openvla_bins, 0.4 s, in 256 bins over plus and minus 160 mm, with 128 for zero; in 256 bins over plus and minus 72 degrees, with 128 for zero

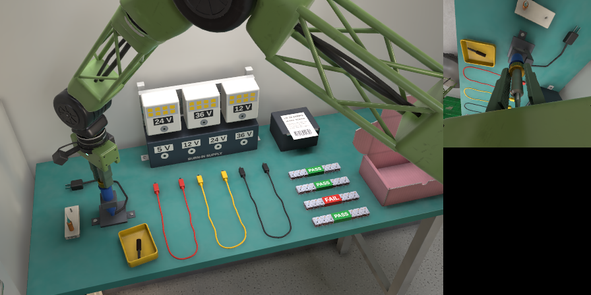R -286 85 1084, 0 74 67, -76 -43 48, 26. Base. Camera 931, 0 -74 -67

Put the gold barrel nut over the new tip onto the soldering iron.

128 129 129 128 152 150 91 128 128 128
